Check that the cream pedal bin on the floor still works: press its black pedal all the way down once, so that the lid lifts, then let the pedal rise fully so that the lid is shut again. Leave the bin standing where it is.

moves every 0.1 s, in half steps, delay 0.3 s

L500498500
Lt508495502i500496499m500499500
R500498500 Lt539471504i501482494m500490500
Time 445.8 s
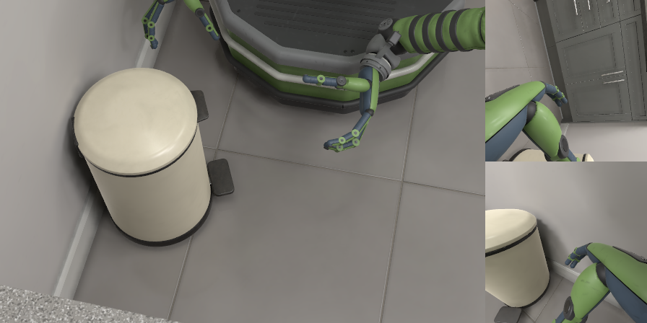C560 R449853532507587451400506496118t515472641i523610644m506610644e465741496 L520834470410483461469462587118t515527641i523390644m506390644e616770482

Lt568432490i502470487m499465495
Lt562399464i503457473m498457490
Lt516389445m498458481
Lt479418455m499474483
Lt478463479i501494493m500488490
Lt488491497i498503503m500499499
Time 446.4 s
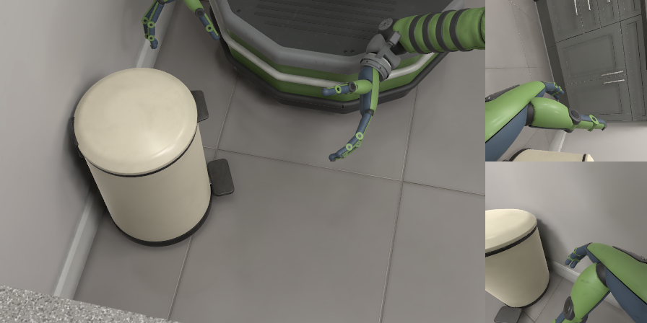C560 R449853532507587451400506496118t515472641i523610644m506610644e465741496 L520834470410483460469462587090t587461631i525356629m505356640e616770482

Lt496510509i492528523m499533520
Lt488527515i487577536m499600516
Lt475544512i491597526m501622474
Lt460554498i497583505m503589438
Lt465542490i500540496m503534449
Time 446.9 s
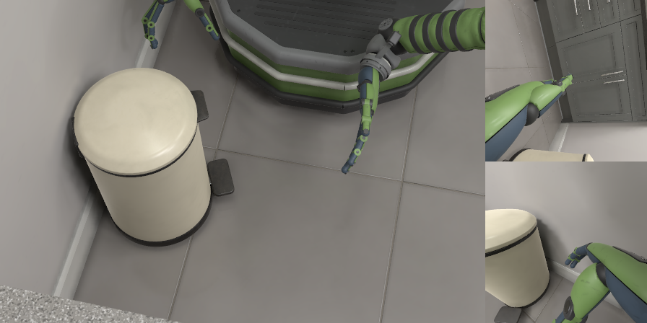C560 R449853532507587451400506496118t515472641i523610644m506610644e465741496 L520834470410483460469462587031t571384588i525342617m504333626e616770482

Lt481522492i501515496
Lt494507497i501507497m500501496
Lt497504498i501504498m500501497
L496502501495502497500i500503498m500501497
L492506500489506490500m500501497
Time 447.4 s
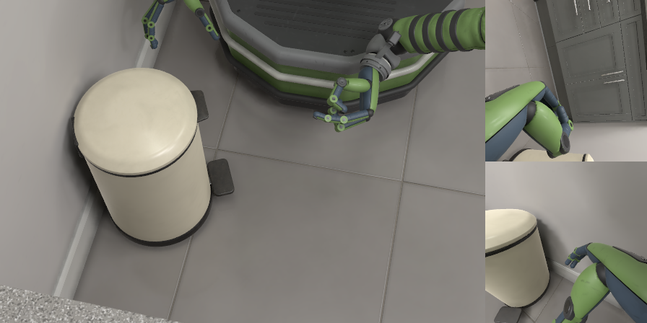C560 R449853532507587451400506496118t515472641i523610644m506610644e465741496 L520834470410483460469462587000t527446594i514453647m506466588e616770482

L484510500481510484500m500500497
L477514500475514478500
L473518501470516475500
L471518500468516473500m500500499
L473518501468516471500
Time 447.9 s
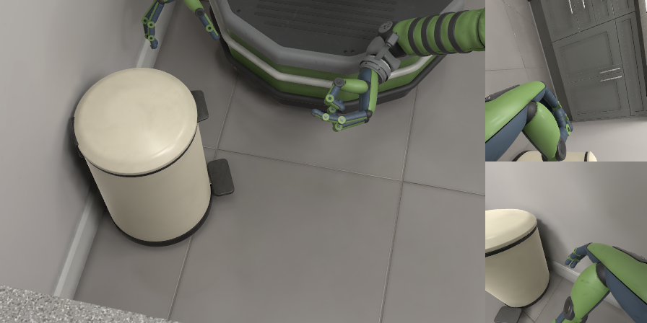C560 R449853532507587451400506496118t515472641i523610644m506610644e465741496 L519835470408485464470469590000t522452591i515459643m507467583e614769482

L471516501468518471500
L471516501469518471500
L471518501470516473500
L471516501468516473500
L470516504468518473500
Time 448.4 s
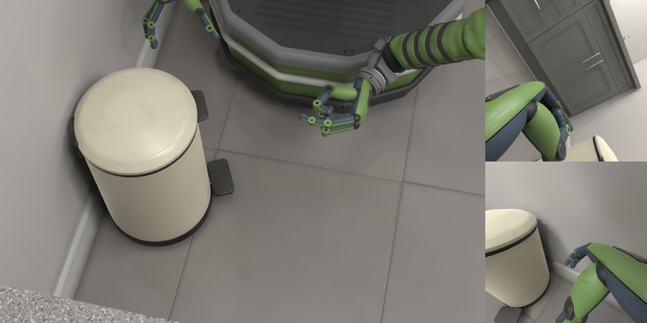C560 R449853532507587451400506496118t515472641i523610644m506610644e465741496 L512840471402498478478497598000t522452591i515459643m507467581e605768479

L470516504468518473500
L470516504469516471500
L471516506469516471500
L469514506470516473500e446478492
L469516506468518473500e447478494
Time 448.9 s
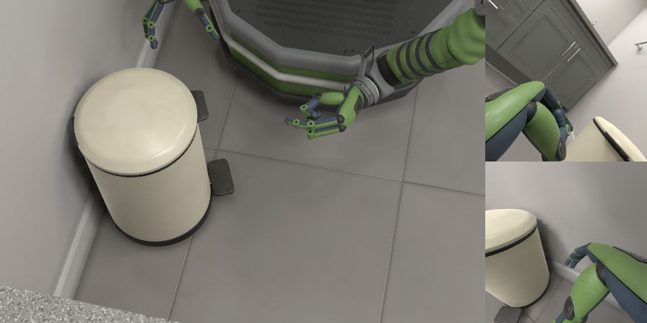C560 R449853532507587451400506496118t515472641i523610644m506610644e465741496 L506845472401513489492521597000t522452591i515459643m507467581e596765476

L469516506468518473500e449480495
L469516508468518471500e449476495
L469514508468516471500
L467514509470516473500
L468514511470516473500
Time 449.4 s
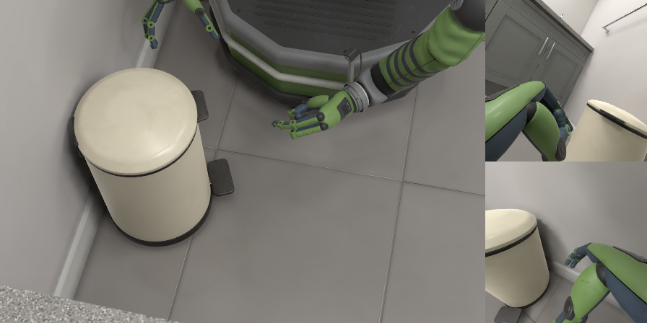C560 R449853532507587451400506496118t515472641i523610644m506610644e465741496 L499850474406534497513545588000t522452591i515459643m507467581e585760475

L468516511470518473500
L466516511468518471500
L466516511468518471500
L466514513468516471500
L468514513470516473500
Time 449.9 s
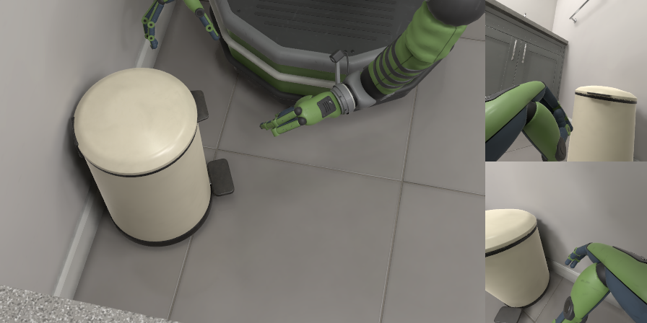C560 R449853532507587451400506496118t515472641i523610644m506610644e465741496 L492855476415553498535560572000t522452591i515459643m507467581e573755474

L467514515470516473500
L466516513468518473500
L467516515468518473500
L469514515470516473500
L473512514473514476500
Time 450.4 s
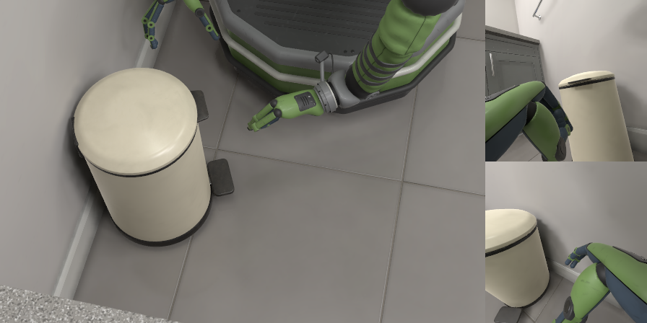C560 R449853532507587451400506496118t515472641i523610644m506610644e465741496 L486860478428569494557565551000t522452591i515459643m507467581e561749476

L476510511478512479500
L482508509483510484500
L488504507489506489500
L495502503
hold
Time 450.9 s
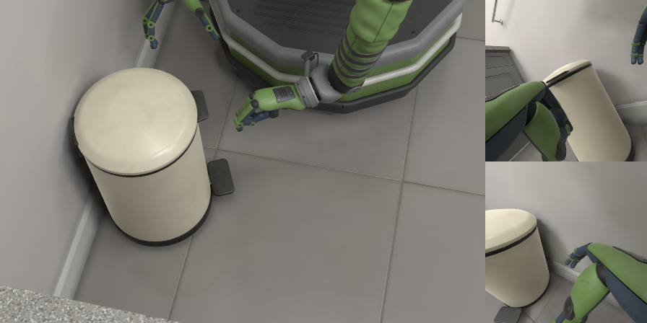C560 R449853532507587451400506496118t515472641i523610644m506610644e465741496 L480864481440579485574561529000t522452591i515459643m507467581e549745479

hold
hold
hold
hold
L500496500
